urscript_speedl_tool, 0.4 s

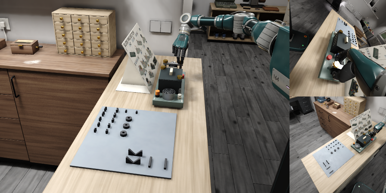R 221 569 1450, -1 100 -1, -38 -1 -93, 38, tips 15 23 124, 25 75 126, 7 77 126, -10 40 66, -22 39 59. Base. Camera 695, 1 49 87, 100 -2 0

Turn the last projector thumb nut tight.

speedl(in_tool([-0.002, 0.073, 0.004, 0.00, 0.00, 0.00]), a=5)
rq_move(172)
set_thumb([0.000, 0.000, 0.000])
set_index([0.000, -0.004, 0.001])
set_middle([0.000, -0.002, 0.001])
set_ring([0.000, 0.000, 0.000])
set_little([0.000, 0.000, 0.000])
set_base([0.001, -0.001, 0.001])
